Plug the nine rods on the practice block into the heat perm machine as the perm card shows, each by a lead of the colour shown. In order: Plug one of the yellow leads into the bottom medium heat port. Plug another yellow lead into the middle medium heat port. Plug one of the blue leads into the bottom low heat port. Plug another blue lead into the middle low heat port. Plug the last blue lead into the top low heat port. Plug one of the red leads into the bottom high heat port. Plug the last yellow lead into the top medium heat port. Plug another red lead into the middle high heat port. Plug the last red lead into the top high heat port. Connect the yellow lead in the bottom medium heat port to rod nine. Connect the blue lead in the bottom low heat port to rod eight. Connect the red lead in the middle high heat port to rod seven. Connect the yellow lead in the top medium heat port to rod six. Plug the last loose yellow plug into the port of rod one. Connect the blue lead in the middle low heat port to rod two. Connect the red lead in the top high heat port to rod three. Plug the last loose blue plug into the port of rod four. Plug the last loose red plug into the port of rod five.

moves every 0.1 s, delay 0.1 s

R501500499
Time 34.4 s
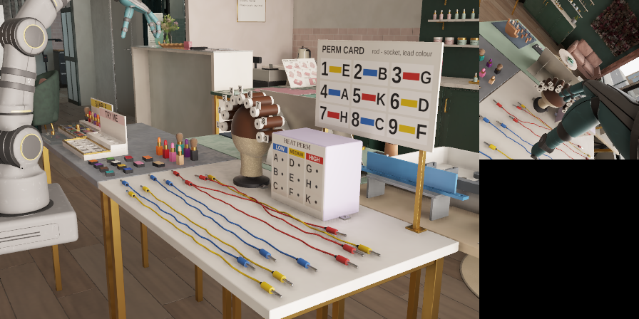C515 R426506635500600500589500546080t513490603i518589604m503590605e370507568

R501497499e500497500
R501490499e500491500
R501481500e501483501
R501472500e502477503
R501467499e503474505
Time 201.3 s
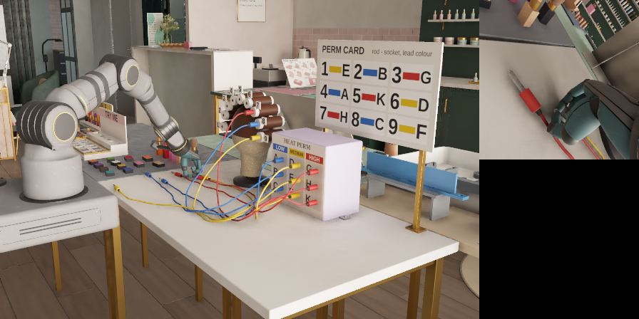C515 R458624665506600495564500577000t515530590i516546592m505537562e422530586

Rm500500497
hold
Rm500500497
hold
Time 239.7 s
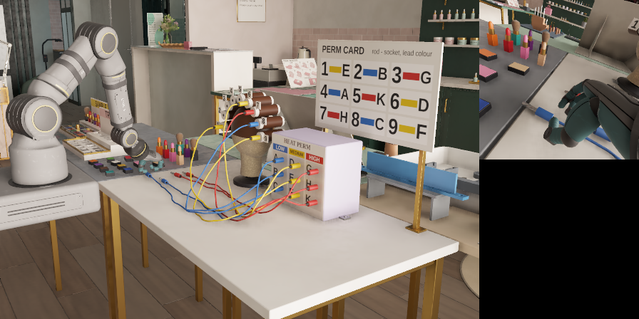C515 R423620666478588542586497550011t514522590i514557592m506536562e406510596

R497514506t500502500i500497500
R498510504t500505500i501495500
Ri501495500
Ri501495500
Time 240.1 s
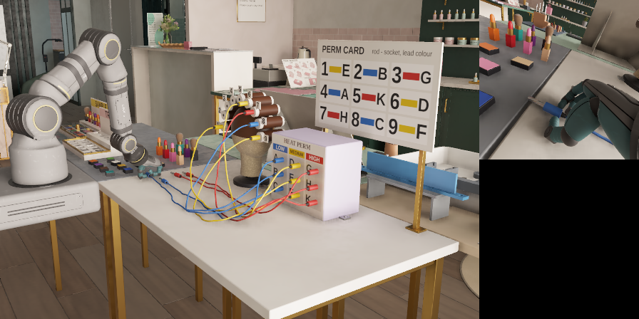C515 R422624667479588542587497550006t515526590i515552592m506536562e406514600

Ri500496500
R501499500t500500501i500499500
R501496500t500505497i501493495m500500499
R501486499500502500500t501513492i503486490m500500497
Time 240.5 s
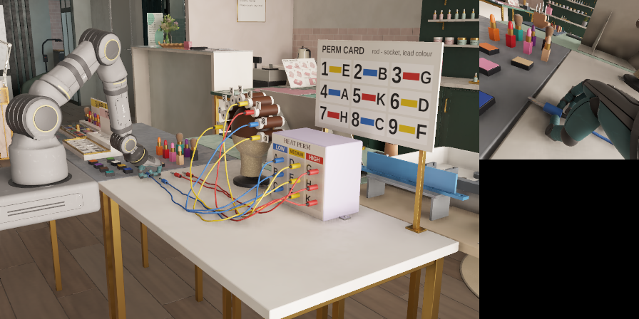C515 R422624668479588542587497550004t515527590i515550591m506536562e406514600

R502474499500506500500t502516491i504484490
R504463498500512500500t501510495i502490495m500500497
R506459497500518500500t500505498i501494498m500500497
R508457496500523500500
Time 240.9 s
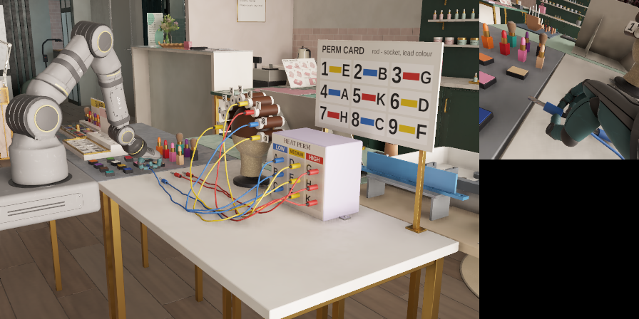C515 R423616667482588543590497543002t515528589i516548590m506536559e402509598

R509457497500525500500t501507497i501493497m500500497
R510458496500525501500t501508496i501492496
R511459496500525501500t502512495i502489495m500500497
R514462494500525501500i502488494
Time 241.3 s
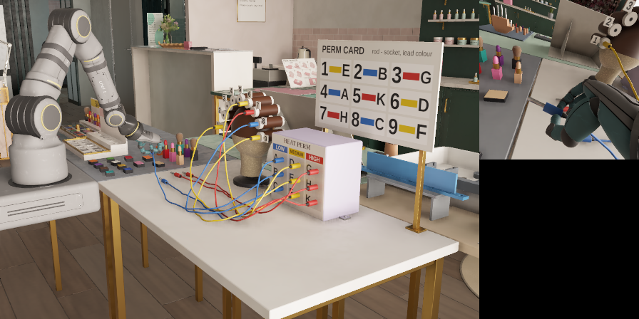C515 R426602666494588547598497517002t515527589i515548591m506536556e390501594

R517464493500525501500t502513494
R521468491500525501500t501511495m500501499
R524470489500525501500t501510496i500490495
R528473488500525501500t502509496i499491495m500501499
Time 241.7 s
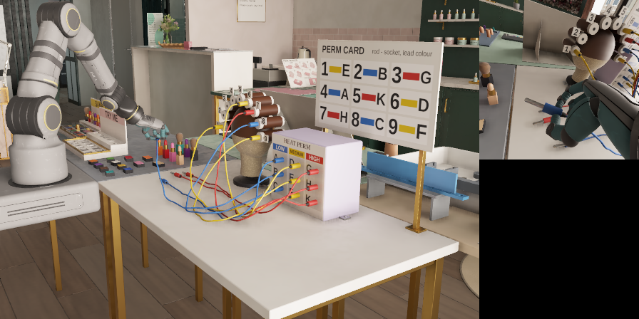C515 R432591664507588547599498489002t514527590i518548592m506537554e384497590

R530474487500525500500t502507497i498493496
R532475487499524500500t502506498i498494497
R533476487500525500500t501503499i499497499
R533476487500525501500t501503499i500498499m500500501
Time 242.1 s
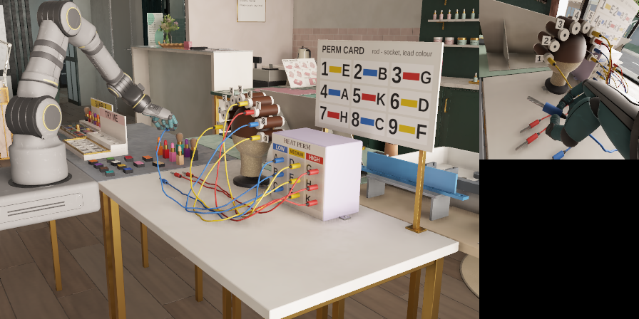C515 R444581660521588543591499459003t515527590i515548592m506538553e386496589

R533476487500525501500m500500502
R533477488500524501500
R535480489500524500500m500499502
R538488493500524500500i501496498
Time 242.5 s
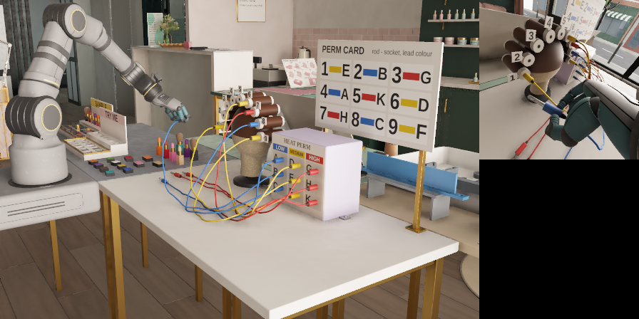C515 R453574656529588537578500438004t516527590i515549592m506538555e388497590

R541497496500523500500m500500501
R537503499500520500500t500504498
R530505501500515500500t500506498i501495498m500501499
R519504501500509500500t500506497i501494497m500500498
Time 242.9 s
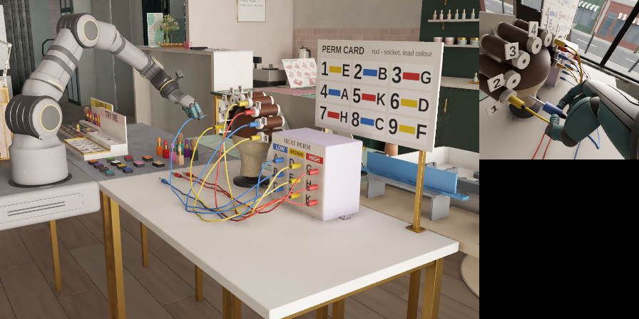C515 R467573655538588527558500419003t515527590i516549592m506537556e396505598

Rt501507497i501493496m500500498
Rt501506498i501494497m500500498
Rt501503499i501496498
hold
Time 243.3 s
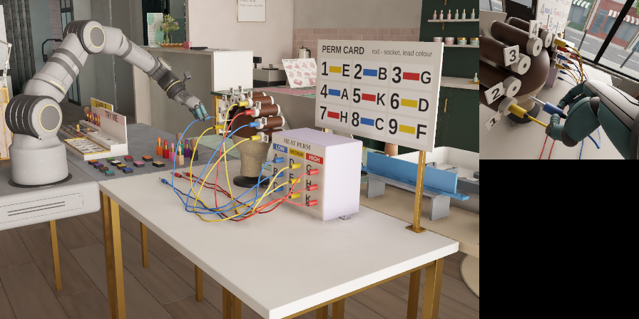C515 R469574655539588526555500417003t515527590i515549592m506537553e397508600

Rm500500501
R504500502500501500500i500496498
R510500506501503500500
R514501509501504500500
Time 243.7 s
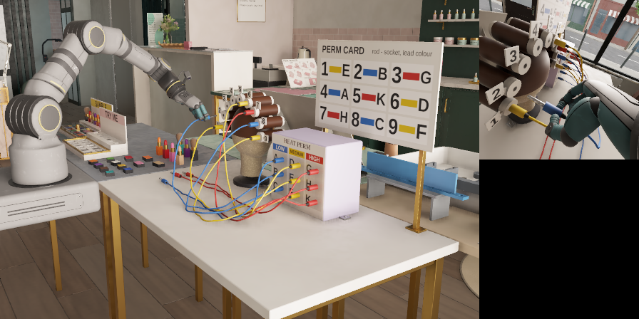C515 R470574656539588526555500416004t516527590i515549592m506537554e397508600

R514501509
R512500507t500505498i501495498
R510499505t500504498i501496498
R508499503
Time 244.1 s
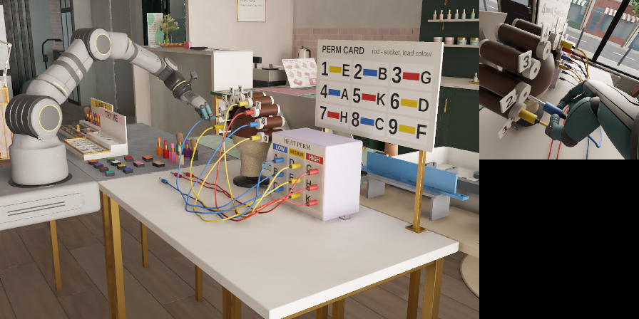C515 R474574659540588525552501415003t515527590i515549592m506537554e400512603

R505500502t500504499
hold
hold
hold
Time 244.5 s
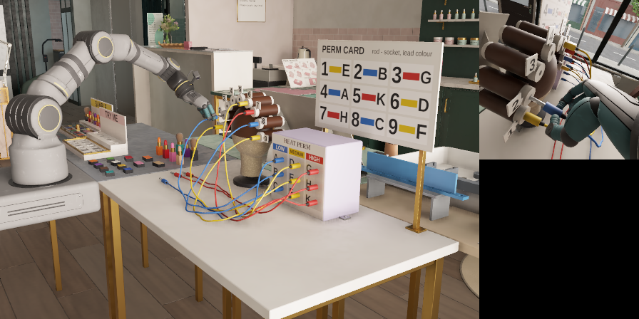C515 R476574659540588525552501415004t515527590i516549592m506537554e401514604

R501496500
R502494500t501507497i501493497m500500501
R505494502t501510495i502490494
R507497503t501511495m500500499
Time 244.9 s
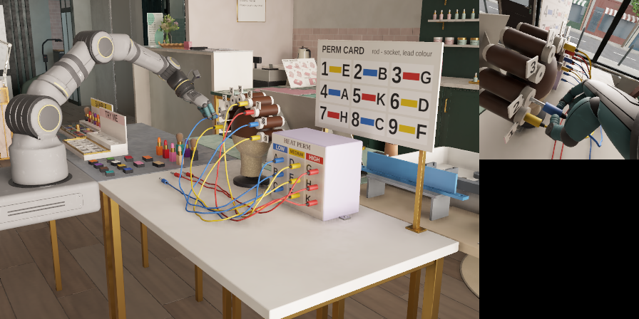C515 R476573660540588525552501415003t515527590i516548592m506537554e401514604

R509499505i501489494
R509500506500500500500t501512495i500488494
R510500507t502514493i502486492
R511500507t503516492i502484490
